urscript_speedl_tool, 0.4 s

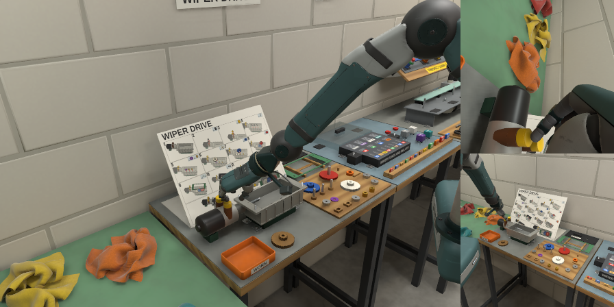R -11 501 804, -9 86 50, -99 -2 -14, 14, tips 15 26 124, 15 67 124, 6 43 74. Base. Camera 1472, -2 41 91, 100 4 0

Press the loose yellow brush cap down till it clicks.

speedl(in_tool([-0.019, -0.001, -0.033, 0.00, 0.00, 0.00]), a=5)
rq_move(212)
set_thumb([0.000, 0.000, 0.000])
set_index([0.000, 0.005, 0.001])
set_middle([0.000, 0.000, 0.000])
set_base([0.000, 0.000, 0.000])
